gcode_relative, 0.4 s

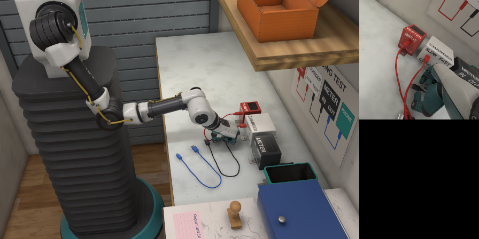R 540 -215 -1, -1 12 -99, 100 9 0, 12, tips 17 28 107, 17 66 108, 6 43 74, -10 40 66, -22 39 60. Base. Camera 318 -1173 907, 5 77 -63, 100 -9 -4

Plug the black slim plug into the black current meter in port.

G91 G1 X0.1 Y0.1 Z-3.7 A0.0 B0.0 C0.0 S7.0
M100 (thumb) 0.0 5.1 -0.3
M100 (index) 0.2 -4.4 0.5
